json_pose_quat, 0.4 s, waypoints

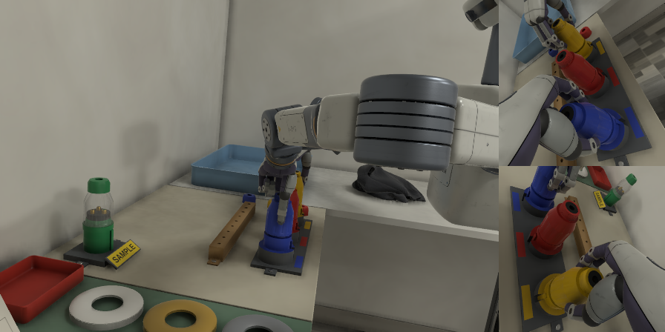R 449 -147 892, 0 -1 -100, 64 77 0, 49, tips 15 14 124, 24 79 125, 6 78 125, -10 43 57, -22 41 52. L 451 93 891, 0 1 -100, -13 99 1, 50, tips 16 -13 124, 24 -78 125, 7 -79 125, -10 -42 57, -22 -42 52. Camera 374 938 1171, 17 -96 -21, -98 -20 9
{"right": {"position": [0.449, -0.147, 0.892], "rotation": [0.002, 0.342, 0.940, -0.002], "gripper": 0.049, "thumb": [0.015, 0.014, 0.124], "index": [0.024, 0.079, 0.125], "middle": [0.006, 0.078, 0.125], "ring": [-0.010, 0.043, 0.057], "little": [-0.022, 0.041, 0.052]}, "left": {"position": [0.451, 0.093, 0.891], "rotation": [0.002, -0.066, 0.998, 0.003], "gripper": 0.050, "thumb": [0.016, -0.013, 0.124], "index": [0.024, -0.078, 0.125], "middle": [0.007, -0.079, 0.125], "ring": [-0.010, -0.042, 0.057], "little": [-0.022, -0.042, 0.052]}}

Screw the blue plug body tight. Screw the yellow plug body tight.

{"right": {"position": [0.449, -0.146, 0.892], "rotation": [0.002, 0.664, 0.748, -0.001], "gripper": 0.035, "thumb": [0.018, 0.032, 0.122], "index": [0.023, 0.070, 0.124], "middle": [0.006, 0.070, 0.123], "ring": [-0.010, 0.043, 0.056], "little": [-0.021, 0.041, 0.052]}, "left": {"position": [0.451, 0.092, 0.891], "rotation": [0.000, 0.310, 0.951, 0.001], "gripper": 0.035, "thumb": [0.015, -0.037, 0.120], "index": [0.023, -0.066, 0.123], "middle": [0.006, -0.069, 0.123], "ring": [-0.010, -0.043, 0.057], "little": [-0.022, -0.042, 0.051]}}
